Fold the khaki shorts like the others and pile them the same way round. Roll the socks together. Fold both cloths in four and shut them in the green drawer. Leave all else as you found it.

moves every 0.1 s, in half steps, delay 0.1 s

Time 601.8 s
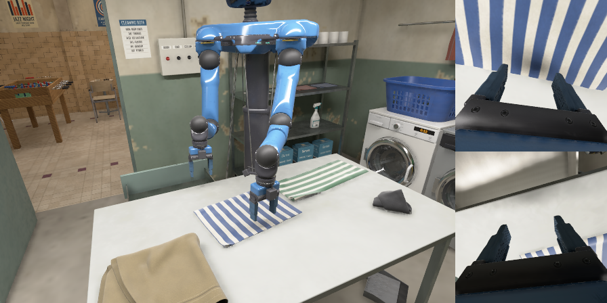C522 R465640516498599487594506533075e470609599 L526647450497600498584504554077e552584527

R571516444506486499503 L501506494500500498500
R573520444506488499500 L499506494500500498500
R571522446506488499500 L499506494500500498500
R566522451504486499500 L499504496502500498503
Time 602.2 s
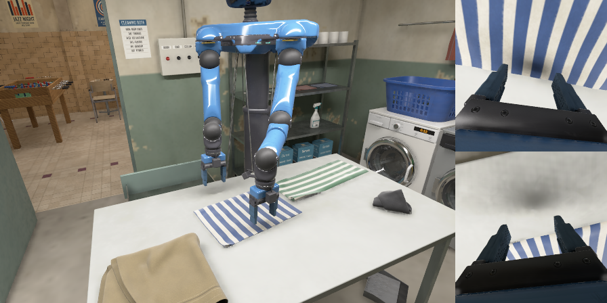C522 R481644504499600494591504542076e475602585 L526648448498600499584502554077e551581525

R559522456504486499500 L501504496
R547518464506488499500 L501502496500498498500
R535512474506488499500 L500502498
R519506487502492498500
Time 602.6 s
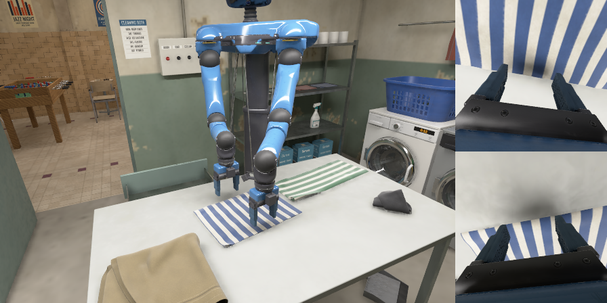C522 R494649494499600499586501551078e481594573 L526650447499600500584501554077e550578523

hold
hold
hold
R500500500
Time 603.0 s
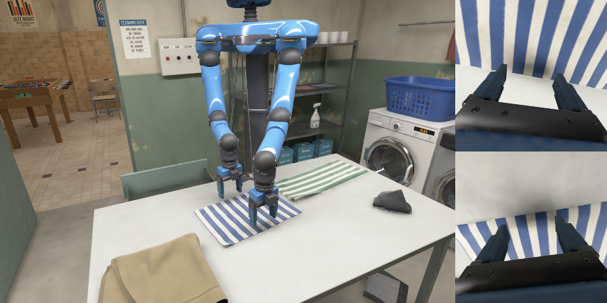C522 R496650492500600500584500554078e482591571 L526650447500600500584500554080e550578522

hold
hold
hold
hold
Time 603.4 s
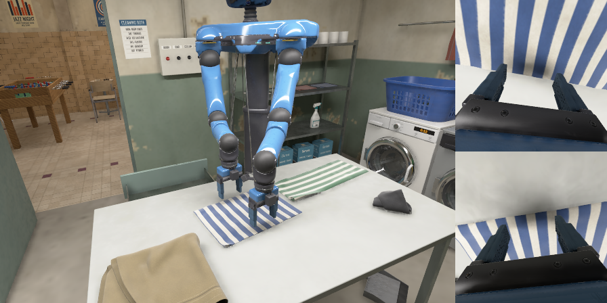C522 R497650492500600500584500554078e482591571 L526650447500600500584500554080e550578522

R504506503 L500508502500502500500
R508516501500502500500 L499518504
R510522502 L499522504500502500500
R510520502500502500500 L500522502
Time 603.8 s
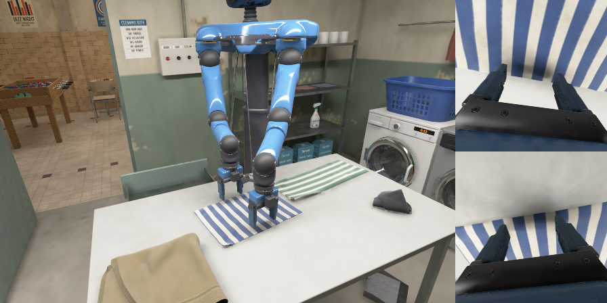C522 R498652492500600500584500554078e483591571 L526652448500600500585500553080e550577522

R506516503 L500518500500502500500
R502512500 L500512500
R502510500 L500508502
R502508502 L500506502
